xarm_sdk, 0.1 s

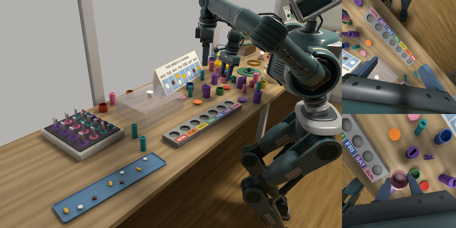R 342 -145 129, 14 9 -99, 59 -80 1, 43. L 432 156 326, 0 0 -100, 0 100 0, 110. Base. Camera 391 1237 685, 14 -86 -50, -99 -17 0
right.set_servo_cartesian([342.0, -145.3, 129.4, 179.3, -9.9, 36.6])
right.set_gripper_position(331)
left.set_servo_cartesian([432.4, 156.0, 325.8, 179.9, 0.0, -180.0])
left.set_gripper_position(850)
base.move(0.0, 0.0, 0.0)

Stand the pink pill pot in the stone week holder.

right.set_servo_cartesian([326.6, -94.8, 120.2, 179.7, -10.0, 36.6])
right.set_gripper_position(245)
left.set_servo_cartesian([432.5, 156.0, 326.0, 180.0, 0.0, -180.0])
base.move(-0.2, 0.1, 0.0)
